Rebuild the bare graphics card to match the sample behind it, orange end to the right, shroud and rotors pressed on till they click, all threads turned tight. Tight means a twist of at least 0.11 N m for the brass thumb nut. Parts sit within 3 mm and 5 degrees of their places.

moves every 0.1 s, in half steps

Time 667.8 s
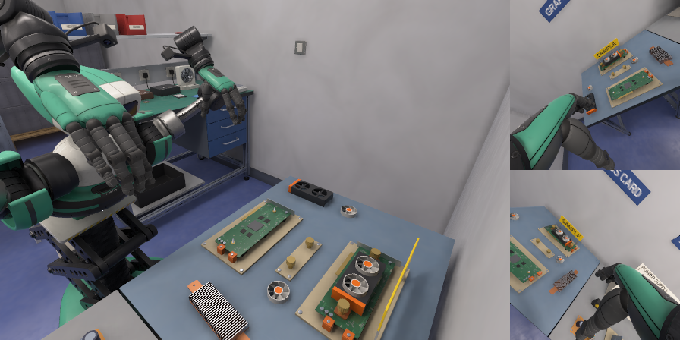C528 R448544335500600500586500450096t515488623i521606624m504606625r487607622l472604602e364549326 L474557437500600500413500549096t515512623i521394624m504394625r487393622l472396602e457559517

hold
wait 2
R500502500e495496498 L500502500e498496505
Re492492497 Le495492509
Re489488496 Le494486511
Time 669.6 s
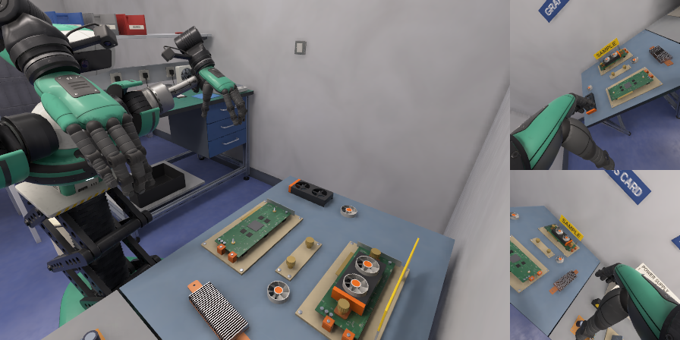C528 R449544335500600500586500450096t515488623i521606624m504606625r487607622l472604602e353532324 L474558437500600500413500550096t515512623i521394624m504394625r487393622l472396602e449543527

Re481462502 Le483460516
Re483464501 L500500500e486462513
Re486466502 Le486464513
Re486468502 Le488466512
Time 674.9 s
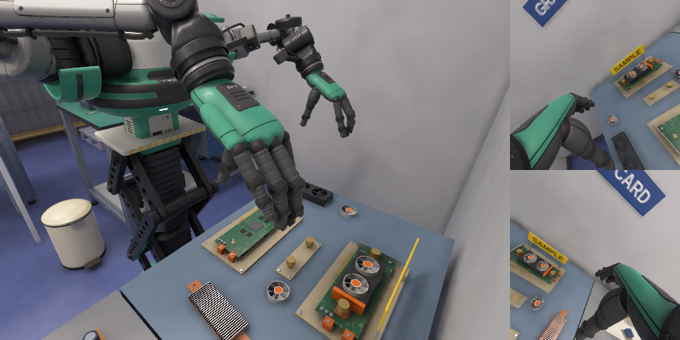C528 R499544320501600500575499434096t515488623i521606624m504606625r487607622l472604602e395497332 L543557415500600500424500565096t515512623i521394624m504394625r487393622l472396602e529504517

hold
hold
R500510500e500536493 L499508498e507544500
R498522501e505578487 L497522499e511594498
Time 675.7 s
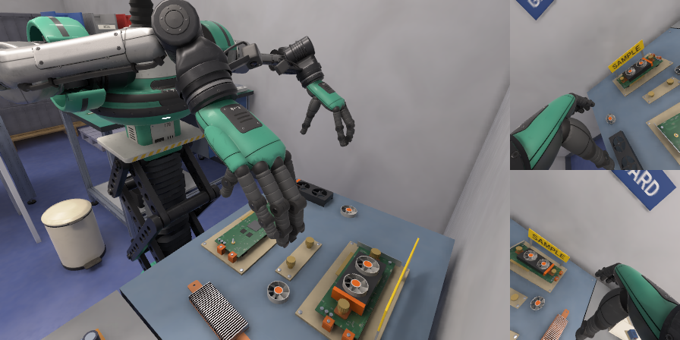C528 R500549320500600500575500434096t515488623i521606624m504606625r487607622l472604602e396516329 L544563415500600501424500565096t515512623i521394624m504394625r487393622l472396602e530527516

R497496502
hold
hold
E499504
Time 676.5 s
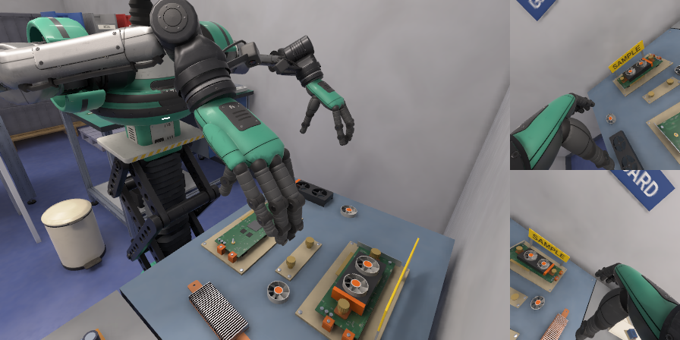C528 R499549320500600500575500434096t515488623i521606624m504606625r487607622l472604602e396517329 L544562415500600501424500565096t515512623i521394624m504394625r487393622l472396602e530528516

E480628
E481623
E484600
E490565
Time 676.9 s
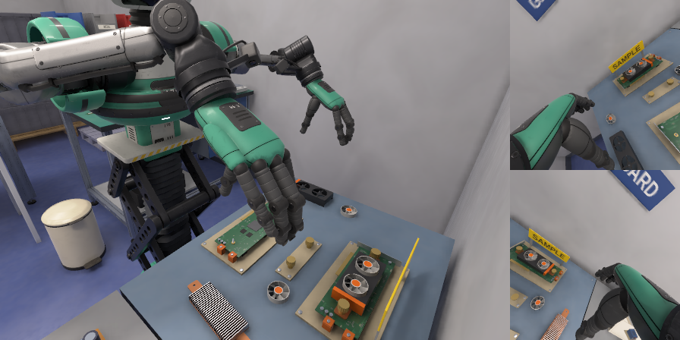C528 R500549320500600500575500434096t515488623i521606624m504606625r487607622l472604602e396517329 L544562415500600501424500565096t515512623i521394624m504394625r487393622l472396602e530528516

hold
hold
hold
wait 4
Lr500501500
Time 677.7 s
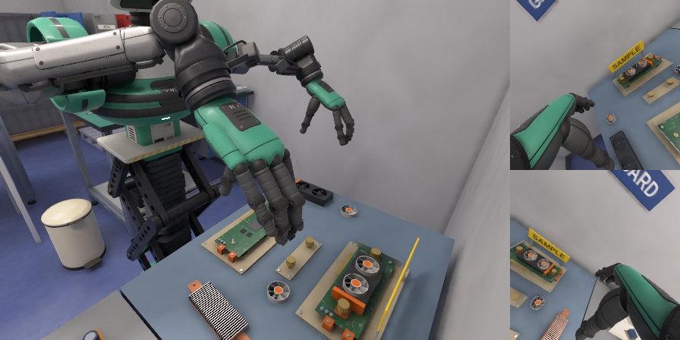C528 R499549320500600500575500434096t515488623i521606624m504606625r487607622l472604602e396517329 L544562415500600501424500565096t515512623i521394624m504394625r487393622l472396602e530528516

Li501500500m501500500r500518501l500505503
Li502500500r500547490l503533506
Li502500500m502500500r502562461l507560489
Lr503542450l507556460
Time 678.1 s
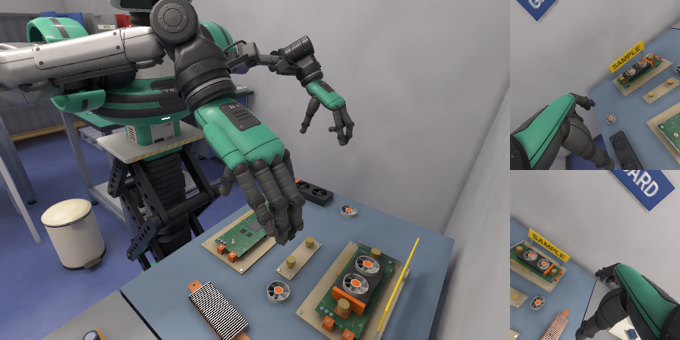C528 R499549320500600500575500434096t515488623i521606624m504606625r487607622l472604602e396517329 L544562415500600501424500565096t515512623i523395624m506394625r489454596l477447600e530528516

Lr502516459l502527455
hold
Ll501499493
Lr500500498l501500496
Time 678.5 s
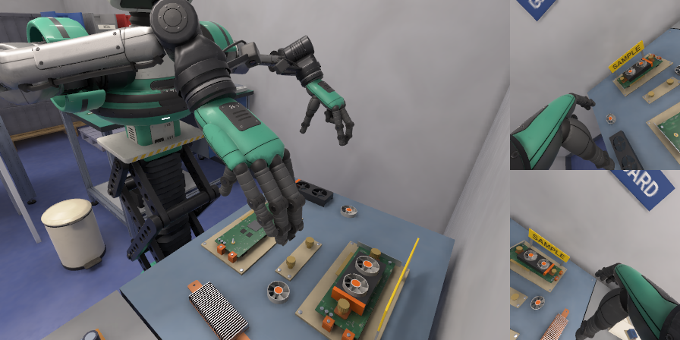C528 R499549320500600500575500434096t515488623i521606624m504606625r487607622l472604602e396517329 L544562415500600501424500565096t515512623i523394624m506394625r490460567l479461563e530528516

Rr500499500
Ri501500500m501500500r500482501l500495503 Lr500500499l500500498
Ri502500500r501452490l503467506 Ll500500499
Ri502500500m502500500r502438461l507440489
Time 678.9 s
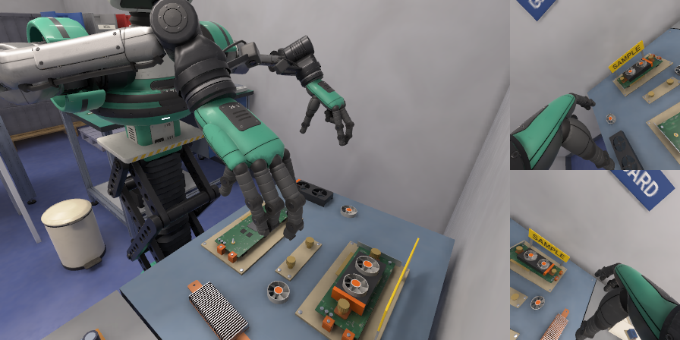C528 R499549320500600500575500434096t515488623i523605624m505606625r488569617l474581609e396517329 L544562415500600501424500565096t515512623i523394624m506394625r490460566l479461560e530528516

Rr502458450l507444459
Rr501484463l502473455
Rr501498482l501495474
Rr501500493l500501493
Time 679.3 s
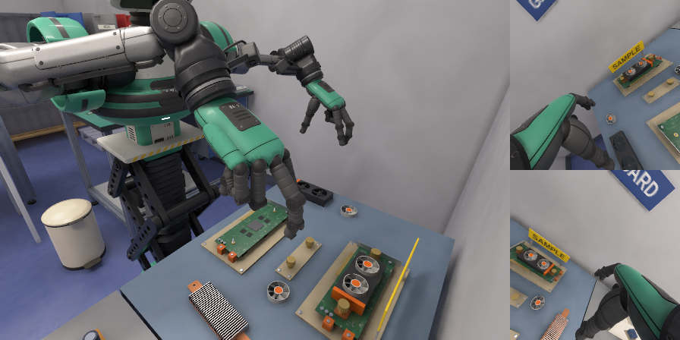C528 R499549320500600500575500434096t515488623i523606624m506606625r490540569l478538564e396517329 L544562415500600501424500565096t515512623i523394624m506394625r490460566l479461560e530528516

Rr500501496l501500498
R501500502r500500498l501500498
R502502506504500499500
R503506513510500496500r500500499l500500498
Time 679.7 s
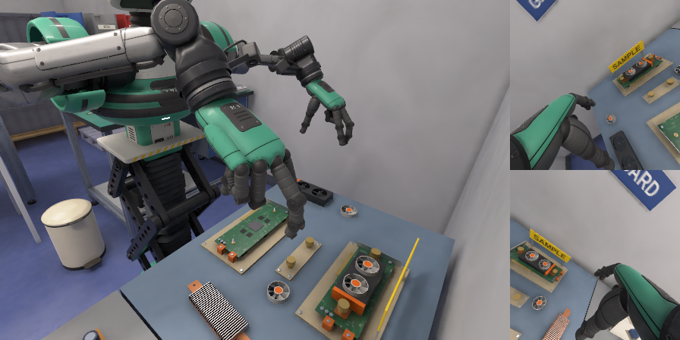C528 R500550321501600502575500434096t515488623i523606624m506606625r490540567l479538562e397517329 L544562415500600501424500565096t515512623i523394624m506394625r490460566l479461560e530528516

R503510521516500497500
R504512529522500494500
R506512537527500495500l500501499e494504500
R507512544533502492500e494500500
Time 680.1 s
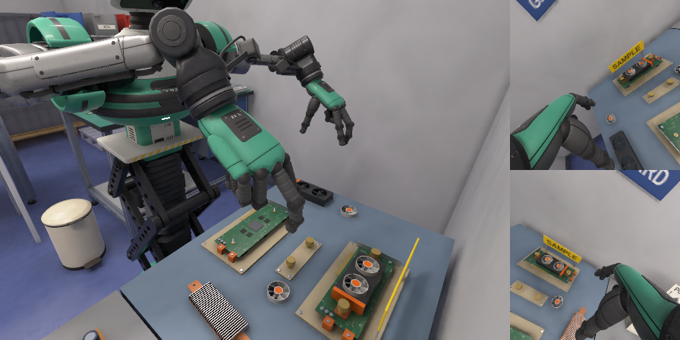C528 R501552328504598518576508435096t515488623i523606624m506606625r490540566l479539560e396518329 L544562415500600501424500565096t515512623i523394624m506394625r490460566l479461560e530528516

R508510552540502491500e494502500
R510508557545504490500e494510500
R512502562552506489500e494512500
R511496567557508490500e494512500
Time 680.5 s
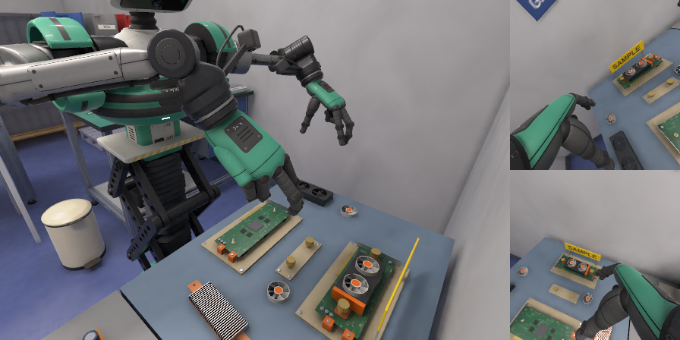C528 R503553341512587549575525438096t515488623i523606624m506606625r490540566l479539560e395520329 L544562415500600501424500565096t515512623i523394624m506394625r490460566l479461560e530528516

R511488567563510490500e487512501
R511478567567514489500e487512501
R513466563571516490500e487512501
R513458558578518492500e489514499
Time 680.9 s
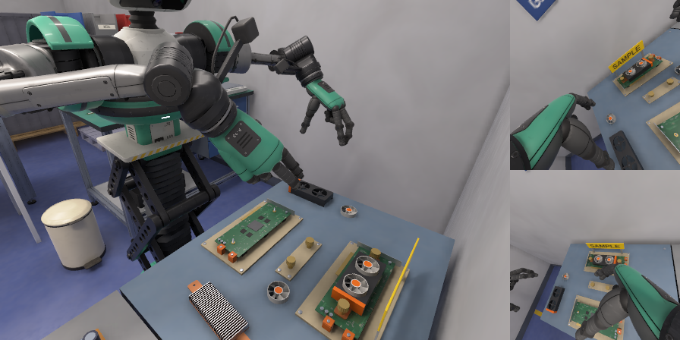C528 R506547356523554581572547449096t515488623i523606624m506606625r490540566l479539560e393522329 L544562415500600501424500565096t515512623i523394624m506394625r490460566l479461560e530528516

R517446546583522494500e487518501
R518438532587526496500e487518501
R517430517589528499500e486516502
R517432498594530500500e486516502
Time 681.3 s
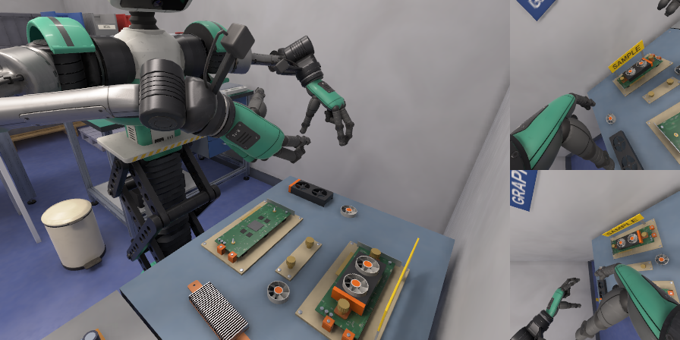C528 R511532363540498592565571473096t515488623i523606624m506606625r490540566l479539560e390525329 L544562415500600501424500565096t515512623i523394624m506394625r490460566l479461560e530528516

R518430479596532503500e486516502
R518438457600532508500e486516502
R518448439603534511500e486514502
R519462422603534514500e484516503
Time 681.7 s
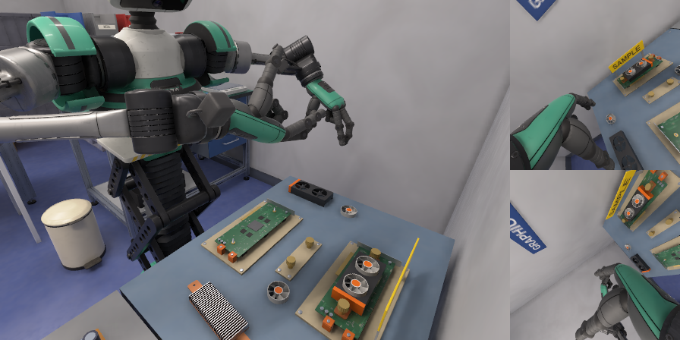C528 R515517352560446558558580514096t515488623i523606624m506606625r490540566l479539560e387528329 L544562415500600501424500565096t515512623i523394624m506394625r490460566l479461560e530528516

R521482415605536519500e487518503
R527506412607538525500e496510501
R539542423610540534500e510502499 L500500500
R552582441608542547500e527494497
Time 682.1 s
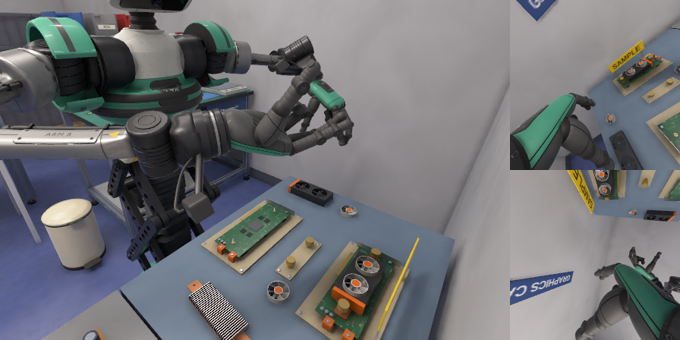C528 R523521333580441493552564556096t515488623i523606624m506606625r490540566l479539560e386530330 L544562415500600501424500565096t515512623i523394624m506394625r490460566l479461560e530528516

R551618458603544556500
R531642465595548563500e537480497
R500644457584552565500e527478497
R469630447573552561500e514478498
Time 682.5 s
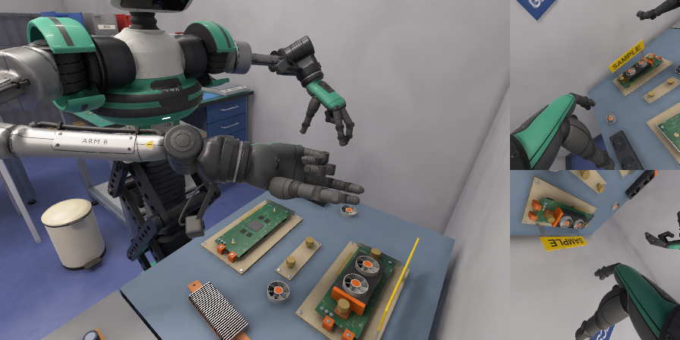C528 R528551322582500442552543574096t515488623i523606624m506606625r490540566l479539560e393527329 L544562415500600501424500565096t515512623i523394624m506394625r490460566l479461560e530528516

R447614443566548554500e504482499
R434598446561546548500e494492500
R429584459558542545500e494494500
R426574477557536543500e494496500
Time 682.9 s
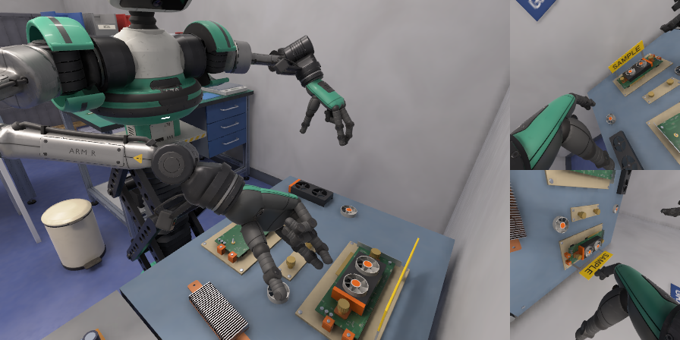C528 R514572311553551432562531572096t515488623i523606624m506606625r490540566l479539560e393525329 L544562415500600501424500565096t515512623i523394624m506394625r490460566l479461560e530528516

R428562494556532539500e492492499
R430554508554528537500e494494500
R434542518553522533500e494494500
R439528524550518530500e494494500
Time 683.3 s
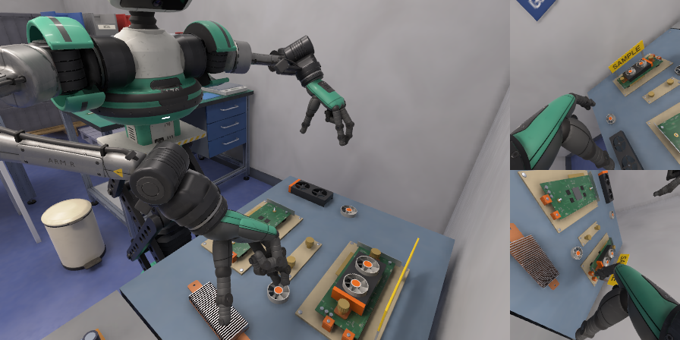C528 R498584314525584451568521570096t515488623i523606624m506606625r490540566l479539560e391524329 L544562415500600501424500565096t515512623i523394624m506394625r490460566l479461560e530528516

R446518529548516527500e494496500
R453508531544512523500e497498500
R460502530540508518500e497498500
R467496526534508515500
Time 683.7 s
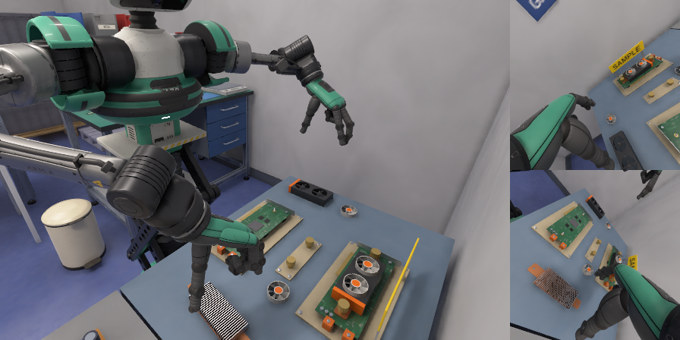C528 R488586321508597477571511569096t515488623i523606624m506606625r490540566l479539560e389523329 L544562415500600501424500565096t515512623i523394624m506394625r490460566l479461560e530528516

R472494522532506512500
R478490517526504509500
R483490515522504507500
R486490512517502504500e497496500
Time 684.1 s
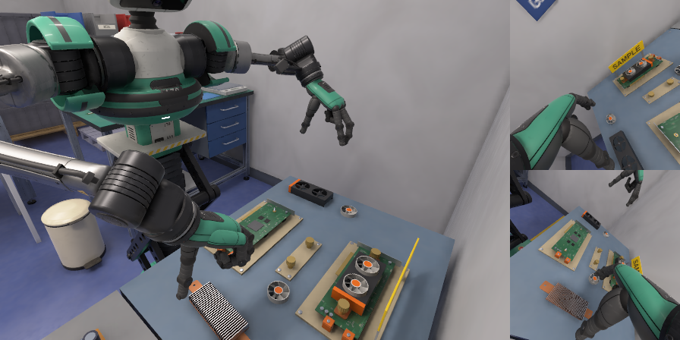C528 R484585325501600495573503568096t515488623i523606624m506606625r490540566l479539560e388523329 L544562415500600501424500565096t515512623i523394624m506394625r490460566l479461560e530528516

R491492508513502502500e497494500
R495494504508502501500
R497498503504500502500
hold
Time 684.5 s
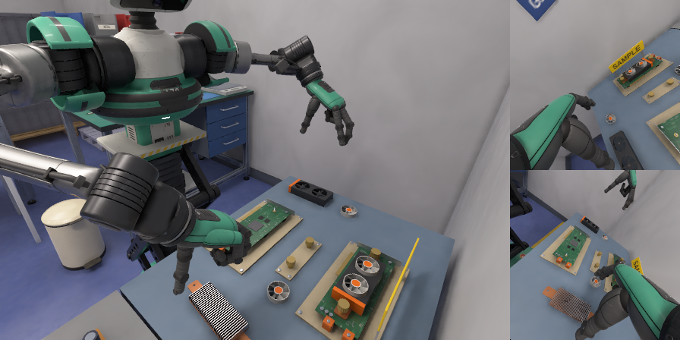C528 R482584326500600500573500568096t515488623i523606624m506606625r490540566l479539560e387523329 L544562415500600501424500565096t515512623i523394624m506394625r490460566l479461560e530528516

hold
R500510500t500501500i500497501m500499500 L494514481500504500500t500499500i500503501m500501500
R500522500t500506501i500490501m500493500 L487530458500508500500t500494501i500510501m500507500
R500534500t500512501i500486501m500488500 L480548432500510500500t500488501i500514501m500512500
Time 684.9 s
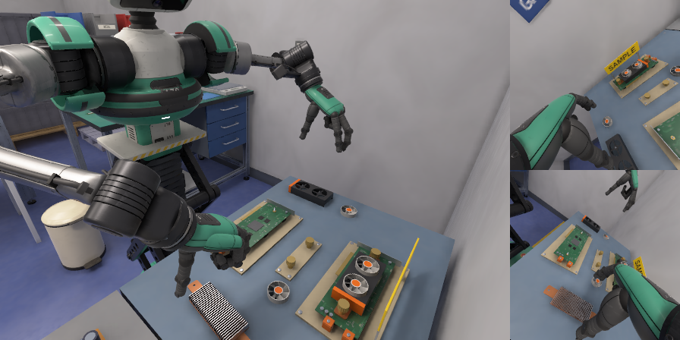C528 R482587326500600500573500568093t515492624i523598626m506602625r490540566l479539560e388524329 L542566410500600501426500567093t515508624i523402626m506398625r490460566l479461560e531530512

R502542499t500513501m500488500 L478560415500512500500t500486501i501512500m500512500
R502548499t500504500m500495500 L475568405500516500500t500488500i501511500m500512500
R500550500t500503500m500496500 L474572401500518500500t500489500i500511500m500512500
R498548501t500504500i500498500 L474572401497516500500t500487500i500511500m500512500
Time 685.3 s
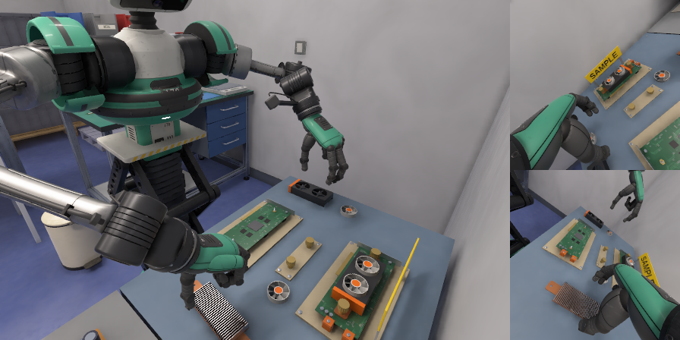C528 R483597326500600500573500568076t515501624i523591625m506592625r490540566l479539560e390527329 L537580390500600502434499575061t515492624i524418626m506415625r490460566l479461560e534539495

R498544501t500513501i500493500m500493500r500500498l500500498 L472572402497516500500t500487500i500511500m500512500
R500536500t500504500i500499500m500498500r500500499l501500500e508508501 L473570409497516500500t500490500i500505500m500510500
R500528500t500497500i501502500m500501500r500500501 L478568421499514498500t500498500i500504500m500505500
R500514500l500500501 L485562441499510498500t500498500m500503500
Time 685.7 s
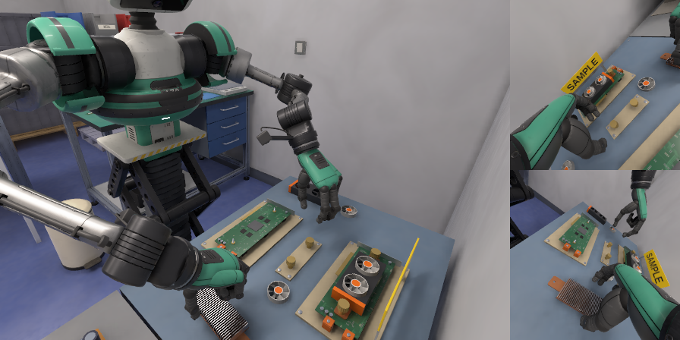C528 R483604326500600500573500568070t515505625i524589626m506590625r490540566l479539560e391530329 L533595373500600501442499581041t515482624i524426626m506426625r490460566l479461560e531547479

Ri500502500r500500501 L491554463t500497499i500504499m500502499
L494544484t501487497i499508498m500507498r500500498l500500498
L497532497t500498500i500501500m500501500r500500499l501500500e496508498
R500500500 L500516500t500503501i500497501m500498501r500500501
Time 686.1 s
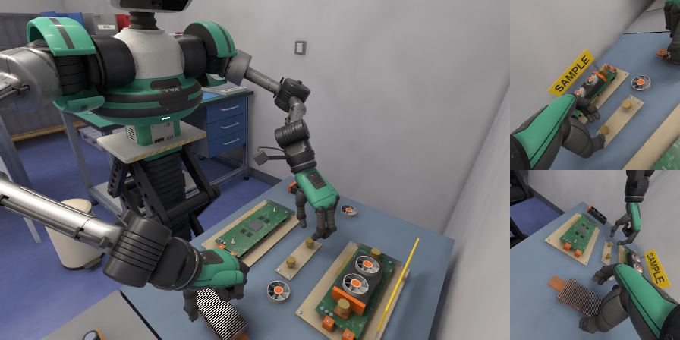C528 R483604326500600500573500568073t515503625i523591626m506591625r490540566l478539560e391530329 L532603369500600501443499582031t515475623i523430625m506429625r490460565l479461559e529550474

Lr500500501l500500501
R500500500
hold
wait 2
R500504500 L501504502500502500500
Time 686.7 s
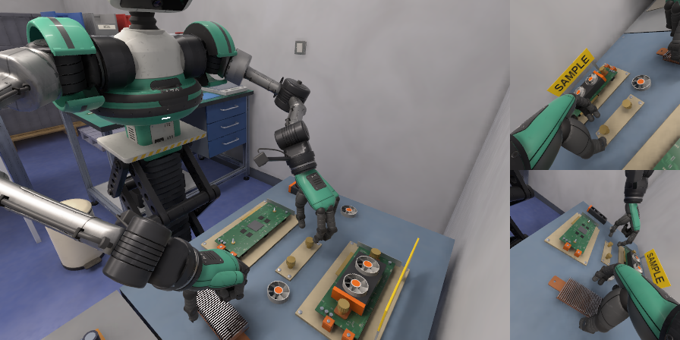C528 R483604326500600500573500568073t515503625i523591626m506591625r490540566l478539560e391530329 L532603369500600501443500582038t515480624i524427626m506427625r490460566l478461560e529550474

R501512502499500498500 L501510502
R501524502 L501518502
R501530502 L500524500499500498500
R501530502 L500526500
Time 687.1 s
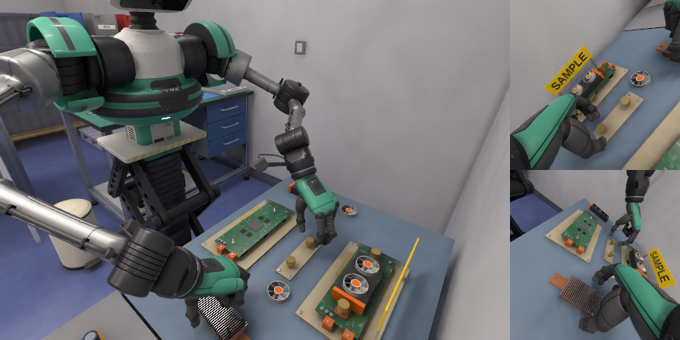C528 R483609326501600499573500568073t515503625i523591626m506591625r490540566l478539560e392532330 L532608370501600500444500583038t515480624i524427626m506427625r490460566l478461560e529551475

R500526500 L500524500
R500516500 L500514500
hold
L498500501
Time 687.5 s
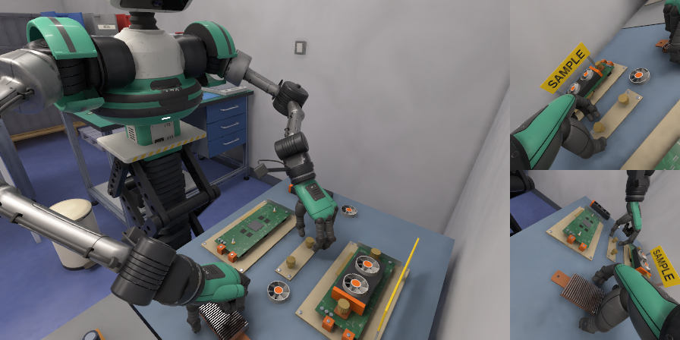C528 R483612326501600499573500568073t515503625i523591626m506591625r490540566l478539560e393534330 L532610369501600500444500583038t515480624i524427626m506427625r490460566l478461560e528553475

hold
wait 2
Rt500504500i500495500m500494500 Lt500494500i500506500m500506500
Rt500509500i500490500m500489500 L498500501t500488500i500512500m500511500
Rt500510500i500489500m500488500 Lt500488500i500512500m500512500
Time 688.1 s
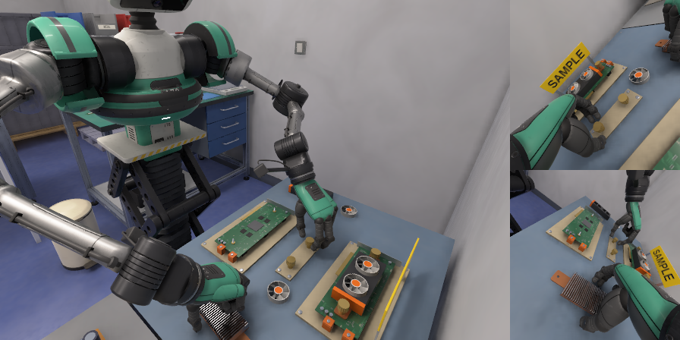C528 R483612326501600499573500568064t515507625i523585626m506585625r490540566l478539560e393534330 L532610370501600500444500583027t515474624i524433626m506432625r490460566l478461560e528553475

Rt500510500i500489500m500488500 L498500501501500502500t501488497i499506498m500506498r500500499l501500499
Rt500510500i500490500m500495500 Lt499500500i500503500m500501500r500499500l501500500
Rt500509500i500495500m500501500 Lt500496499i500505499m500503499
Rt500507499i500496499m500495499r500500499 Lt501482494i499512496m500511496r500500498l500500498
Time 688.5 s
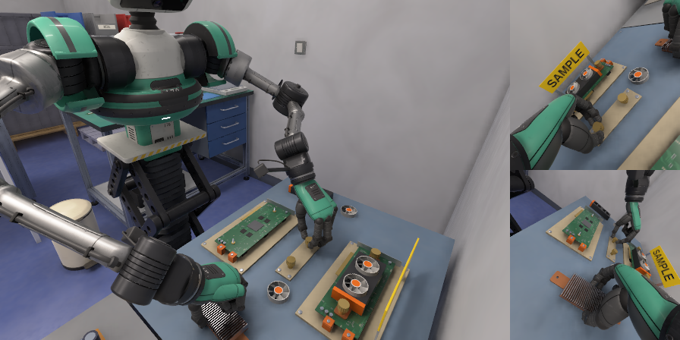C528 R483612326501600499573500568048t515515625i524576626m506578626r490540566l478539560e393534330 L532610370500600501444499583015t515468624i524439626m506438625r490459566l479461560e528553475

Rt502527493i499486497m500484495r500500497l501500498 Lt504466484i497518492m499517492r500500497
R498498501t504545483i498475493m499476491 L500498500l500500497
R498486501t505549479i497473492m499475490r500500497l501500497 L500488500t504471487i497515494m499514493r500500497l501500497
R500472500t505551478i497470491m499472489r500500497 L501474502t504475489i497514495m500513494r500500497
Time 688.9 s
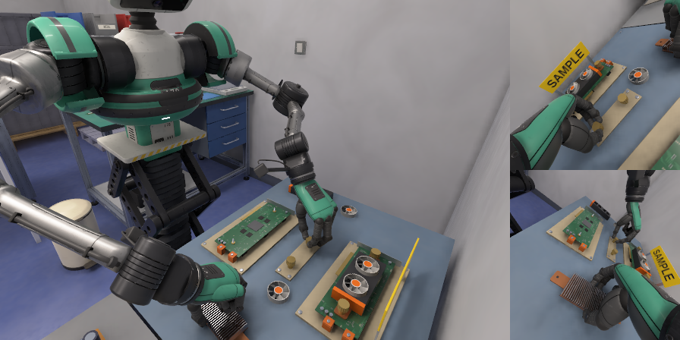C528 R483612326501600499573500568044t515517624i524576625m506576625r490540563l479539557e393533330 L532610370500600501444499583009t515464623i524441625m505440625r490460562l479461556e528553475

R501456502t505549479i497471491m499472490r500500497l501500498 L500462503t503478492i497512496m501512495r500500497l501499498
R502450509500494500500t505545482i497473492m499474491r500500497l500500498 L501456507500496500500t502482494i497511497m501510496r500500497l500500498
R507454523502482499500t504540486i497477494m500478493r500500497l500500498e506480498 L503456521500490500500t501486495i498509497m500509496l500500498
R512464538502468499500t503533491i498482496m500483495l500500498 L509462540500482500500t500489496i498508497m500507497r500499497l500500498
